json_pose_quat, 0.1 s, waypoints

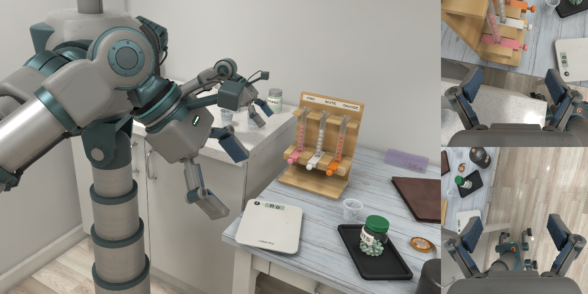R 350 -368 421, 62 15 -77, -13 -95 -29, 96. L 373 405 217, 70 -15 -70, -21 -98 0, 94. Base. Camera 395 -822 698, -13 89 -43, 99 16 4
{"right": {"position": [0.350, -0.368, 0.421], "rotation": [0.116, -0.934, 0.108, -0.320], "gripper": 0.096}, "left": {"position": [0.373, 0.405, 0.217], "rotation": [0.041, 0.916, -0.097, 0.387], "gripper": 0.094}, "base": [0.000, 0.000, 0.000]}

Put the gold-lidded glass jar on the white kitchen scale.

{"right": {"rotation": [0.115, -0.934, 0.108, -0.320]}, "left": {"position": [0.355, 0.456, 0.229], "rotation": [0.022, 0.920, -0.053, 0.388]}}
